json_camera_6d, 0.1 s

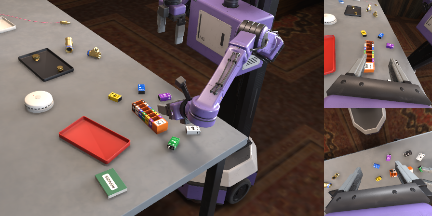R 28 -266 1396, -6 80 60, 59 51 -63, 94. L 29 -6 1257, -41 -7 91, 89 -23 39, 64. Camera 853, 6 -80 -60
{"right": {"position": [0.028, -0.266, 1.396], "rotation": [0.807, -0.317, 0.498, 0.588, 0.511, -0.627], "gripper": 0.094}, "left": {"position": [0.029, -0.006, 1.257], "rotation": [-0.183, -0.970, -0.160, 0.893, -0.232, 0.385], "gripper": 0.064}}

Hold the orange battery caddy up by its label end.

{"right": {"position": [0.028, -0.267, 1.396], "rotation": [0.807, -0.317, 0.498, 0.588, 0.511, -0.627], "gripper": 0.094}, "left": {"position": [0.004, 0.013, 1.267], "rotation": [-0.184, -0.942, -0.280, 0.817, -0.305, 0.490], "gripper": 0.064}}
